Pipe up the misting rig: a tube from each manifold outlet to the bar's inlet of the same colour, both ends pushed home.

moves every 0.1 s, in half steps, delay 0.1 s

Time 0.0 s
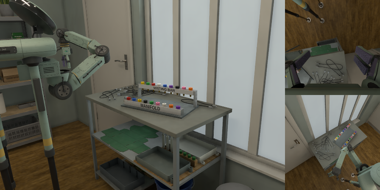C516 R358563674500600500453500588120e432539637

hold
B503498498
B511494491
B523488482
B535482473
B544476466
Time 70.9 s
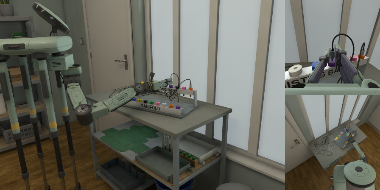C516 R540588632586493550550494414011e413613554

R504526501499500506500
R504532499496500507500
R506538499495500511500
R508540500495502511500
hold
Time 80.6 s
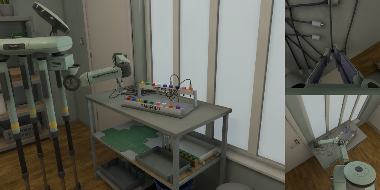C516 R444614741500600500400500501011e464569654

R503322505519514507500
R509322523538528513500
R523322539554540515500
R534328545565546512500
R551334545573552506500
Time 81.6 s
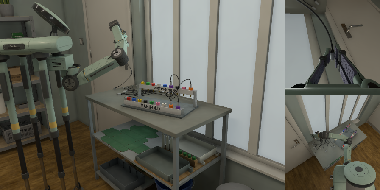C516 R467525751537554576432461562011e460544632

R587408406583560488500e511542396
R580436367582542483500e516586374
R566460339579522482500e514640359
R552474323572504483500e498678366
R531478314563486487500
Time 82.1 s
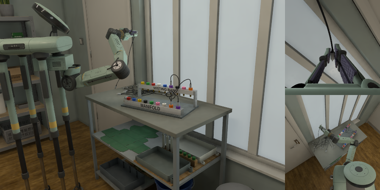C516 R484510721565497576444430545011e463561608

R517480315552474490500
R500482341533468498500
R492484366520464503500
R486484381511464507500
R482490390505464514500
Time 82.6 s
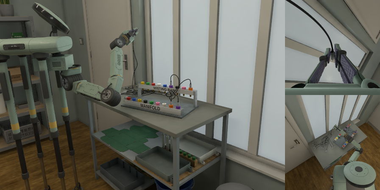C516 R485505680545469584437423505011e449596577

R475494399497462520500
R467506407491460529500
R452542410478456548500
R440580407462456571500
R452598410452468587500
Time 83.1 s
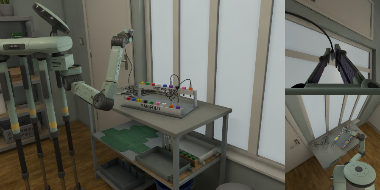C516 R476510654520487597464407495011e439600567

R483602411448486594500
R530598413449510597500
R567594411452532595500
R583596413460544589500
R585606414473550586500
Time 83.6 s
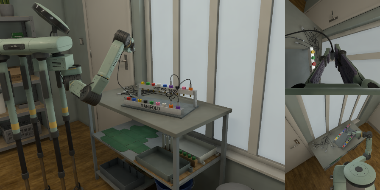C516 R480535631511539591547417530011e425586554

R580616417495546589500e467496482
R574622417517538589500e478540490
R569624420542520574500e499588506
R571630421558508557500e515614522
R577642420564502551500
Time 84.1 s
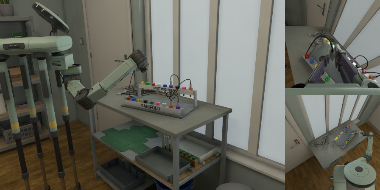C516 R500566609506534594596473504011e419589551

R575636428556500541500
R569626445537500526500
R559608463518500513500
R539576493505500505500
R519544515
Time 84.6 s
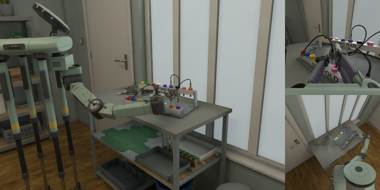C516 R517599593501498600600500499011e431609564

R505518520
R501508513
R501502506
R501500504
hold
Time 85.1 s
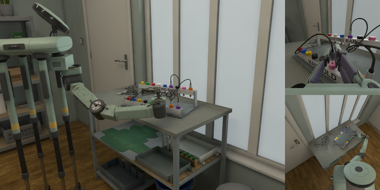C516 R519603596501499600600500499011e433611566

hold
R500500500
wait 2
R500504500
R500510500
R500512500
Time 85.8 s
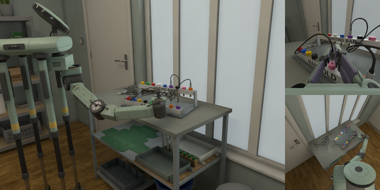C516 R519604597501499600600500499011e433611566

R500514500
R500516500
R500518500498500500500
R502524500496500501500
R502530500493500504500
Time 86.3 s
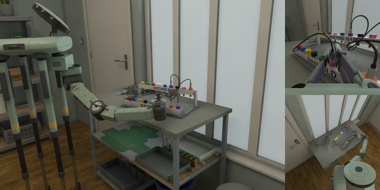C516 R519606597501498600600499499011e433612567

R504536501
R504536501493500504500
hold
hold
R502524500495500505500
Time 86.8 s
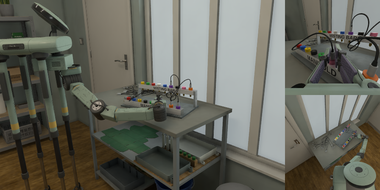C516 R519608597501499600600499499011e434612567

R502514500495500503500
R500504500498500501500
R500498500500500500500
R500496500
hold
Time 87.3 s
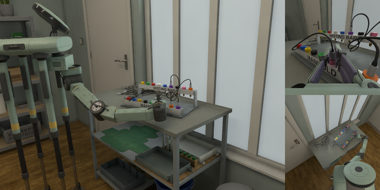C516 R519608597501499600600500499011e433613567

hold
R500496500502500500513
hold
hold
hold
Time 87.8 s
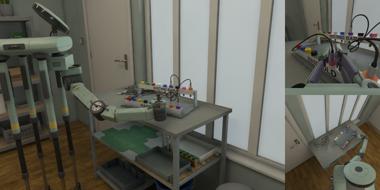C516 R519607597501498600600500499019e433612567

hold
hold
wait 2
R500490475
R499474454
R498434458
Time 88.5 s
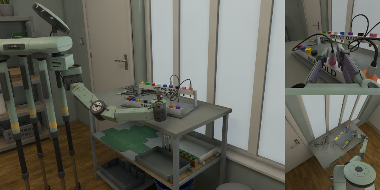C516 R519606593501498600600500499024e435609567

R499398479497502503500
R501374494488504516500e492430473
R501370502480508532500
R496374516473514545500
R492386533470520554500
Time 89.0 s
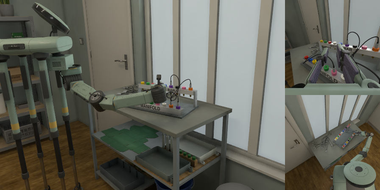C516 R519581589504507600599512495024e434594562

R480410555469524558500
R471434575469528560500
R463454592469534560500e442418467
R460474597471538559500
R455490598473544559500
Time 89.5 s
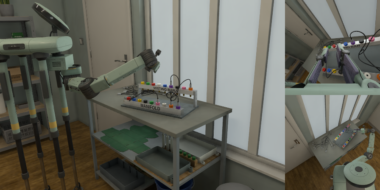C516 R513558605514540591577554465024e423573553

R456502596474546557500
R456512596474550557500
R456518594475552553500e477406527
R455520592475554552500e501436531
R454520594475558550500e522454534
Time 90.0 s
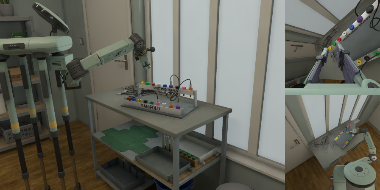C516 R502559631520569569519566428024e411547555

R455518590476558546500e533456541
R456518586478558540500e538456548
R457522584478560538500e544460554
R455528584477562536500e555466563
R456544580475564533500e568480568
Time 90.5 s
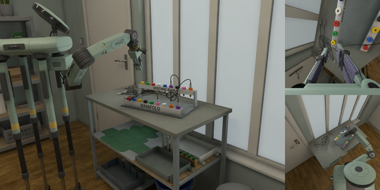C516 R490565655517589541454545423024e420535566

R460562572474566531500e578500569
R466582562474566529500e587524567
R468600554475564525500e593550566
R472612549476560521500e593572564
R474616545480552516500e573560561
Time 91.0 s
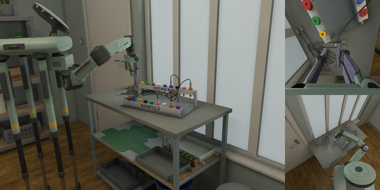C516 R480583673507599511410511458024e441537584

R481610535485534509500e547540544
R488594522
R493568511500504502500
R497546503
R500524500
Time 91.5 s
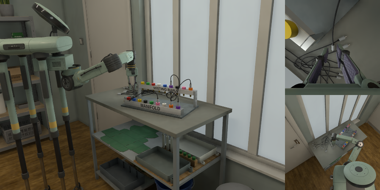C516 R475610681500600499402500482024e454549594

R500512498
hold
R500502500
hold
hold
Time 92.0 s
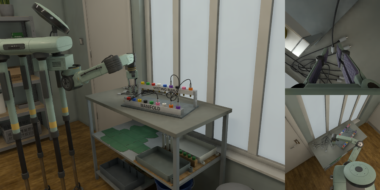C516 R475613681500600500402500482024e454550594

hold
R495502511475498494500
R491506520455498491500
R493514519465498491500
R500526500
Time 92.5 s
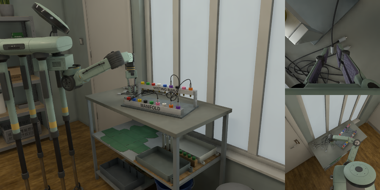C516 R474614684504598480402500481024e456545605

R503536488498500500500
R502538490
R499532496
R501520496
R501510496
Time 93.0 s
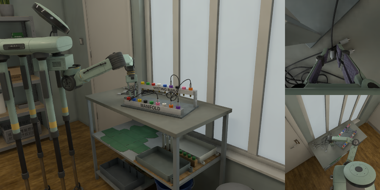C516 R474622682504597478402500481024e458547608

R500504498500500500476
hold
hold
hold
hold
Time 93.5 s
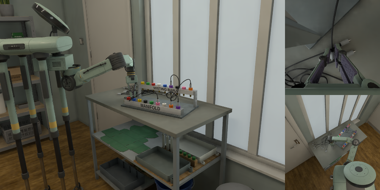C516 R475623682504597478402500481012e458548607

hold
hold
hold
hold
hold
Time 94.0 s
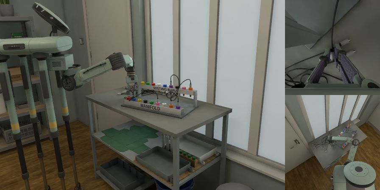C516 R475623682504597478402500481011e458548607

R500474500
R500442500e491482496
R500404500500498498500
R503384497499494496500
R515370489497480489500e478464490
